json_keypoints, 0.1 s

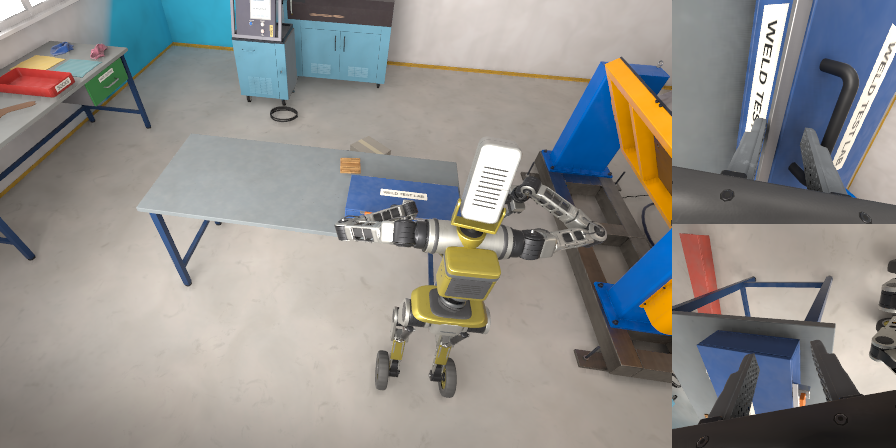R 358 -234 253, 32 12 -94, -93 -12 -34, 52. L 418 169 104, 61 -4 -79, 79 -4 61, 35. Base. Camera -873 406 1386, 68 5 -73, 10 -99 2
{"right": {"points": [319.5, -248.9, 365.8, 392.1, -229.9, 265.5, 324.6, -238.7, 241.0]}, "left": {"points": [344.7, 174.1, 198.8, 439.6, 168.2, 120.6, 395.7, 170.5, 86.8]}, "base": [0.0, 0.0, 0.000]}

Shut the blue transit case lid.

{"right": {"points": [319.4, -249.0, 365.8, 392.1, -230.0, 265.5, 324.5, -238.8, 241.0]}, "left": {"points": [345.4, 173.8, 196.5, 440.4, 167.9, 118.4, 397.0, 170.2, 84.7]}, "base": [-0.2, 0.0, 0.000]}
